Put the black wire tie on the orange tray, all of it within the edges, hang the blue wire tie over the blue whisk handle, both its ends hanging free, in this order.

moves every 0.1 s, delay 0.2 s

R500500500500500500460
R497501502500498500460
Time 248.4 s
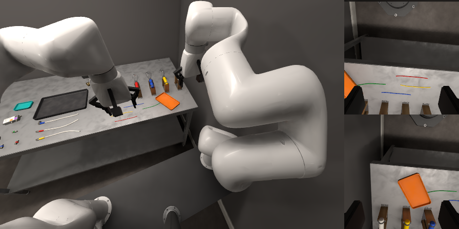C554 R526592367500600500408500461089e542560268 L454592325500600500408500461089e413549229

R492503506500496499460
R484507513500491498460
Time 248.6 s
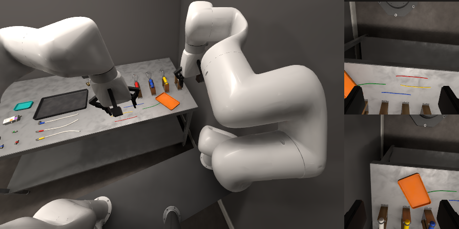C554 R526592368500600500408500461080e542560268 L454592325500600500408500461089e413549229

R476510520500486497472
R470512524501483496500
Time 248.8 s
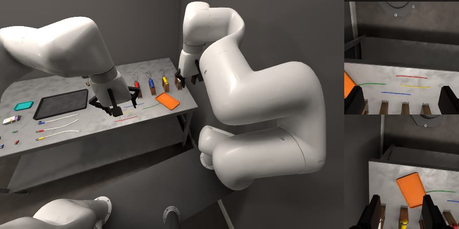C554 R523593369501600500410501457042e542560269 L454592325500600500408500461089e413549229

R468512525501482496500
R467513526501482496500
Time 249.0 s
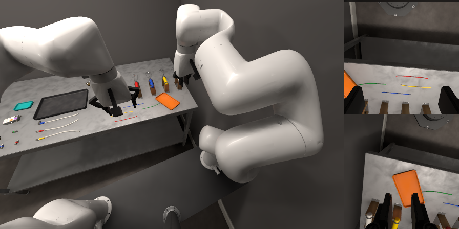C554 R518596374503600500415503447025e543557274 L454592325500600500408500461089e413549229

R468514526501482497500
R467513525501481497500
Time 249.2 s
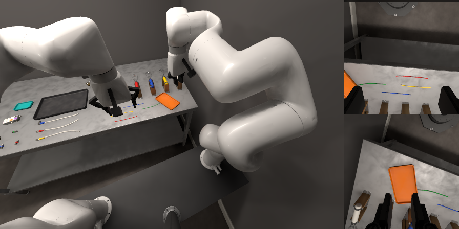C554 R511598380507600501424506436025e545554280 L454592325500600500408500461089e413549229

R468513526501481496500
R468514526501482496500
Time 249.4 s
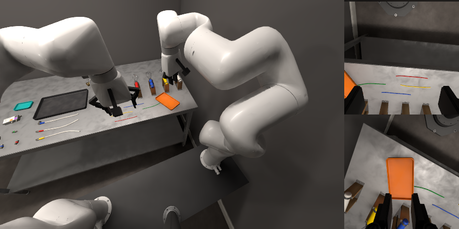C554 R504601385509600502433508426025e547552288 L454592325500600500408500461089e413549229

R467512526501481496500
R467510527501481497500
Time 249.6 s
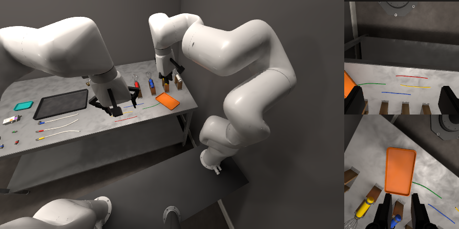C554 R497604391512599504445509417025e550550299 L454592325500600500408500461089e413549229

R468511528502482497500
R465514525502481496500
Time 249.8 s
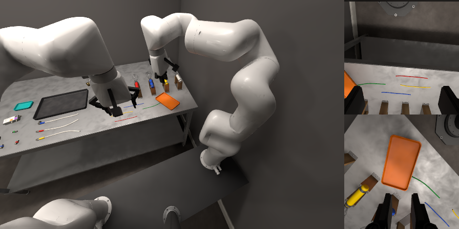C554 R490607396513599505457511410025e558550315 L454592325500600500408500461089e413549229

R465515525501481496500
R468516527501482496500
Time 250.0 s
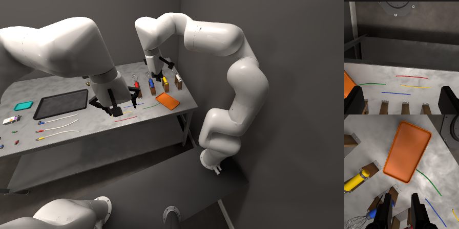C554 R483609402514599508470512405025e560555332 L454592325500600500408500461089e413549229

R468516525501482496500
R468517523502481496500
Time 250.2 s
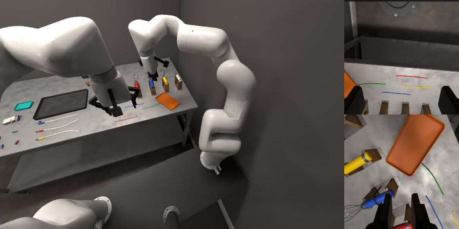C554 R476612408516598510483513402025e555560341 L454592325500600500408500461089e413549229

R471521523502481496500
R474524522501482496500
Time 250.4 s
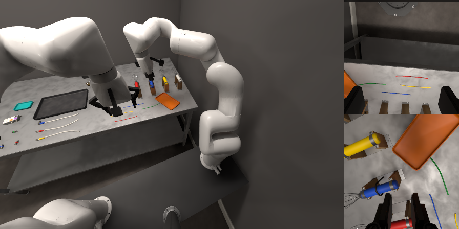C554 R469615413517598513497513401025e548566347 L454592325500600500408500461089e413549229

R475526520501482496500
R480522516502485497500
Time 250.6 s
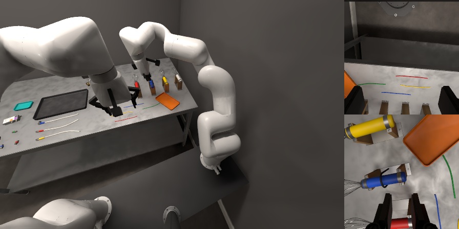C554 R463620418518597516511514402025e542572351 L454592325500600500408500461089e413549229

R486516511502489498500
R493507507501494499500
